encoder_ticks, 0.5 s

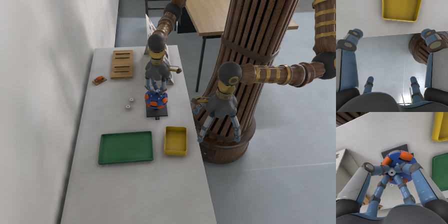R joints 41 26 -72 95 26 -102 49, 615 -124 132, 0 1 -100, 97 -24 0, 26, tips 0 -23 179, 23 1 178, 0 23 179, -23 0 179. L joints 57 45 -86 99 46 -99 127, 642 265 197, 0 0 -100, 0 -100 0, 195, tips 0 110 179, 110 0 179, 0 -110 179, -110 0 179. Torso joints 582. Base. Camera 1257 544 991, -49 -45 -75, -69 72 2
2518,2348,1223,3132,2344,888,2605,26,0,-23,179,23,1,178,0,23,179,-23,0,179,2697,2566,1066,3172,2571,925,3490,195,0,110,179,110,0,179,0,-110,179,-110,0,179,582,0,0,2048

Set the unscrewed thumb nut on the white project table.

2474,2300,1308,3126,2283,875,2916,6,0,-17,177,17,0,177,0,17,177,-16,0,177,2696,2566,1067,3172,2572,924,3490,195,0,110,179,110,0,179,0,-110,179,-110,0,179,581,0,0,2048
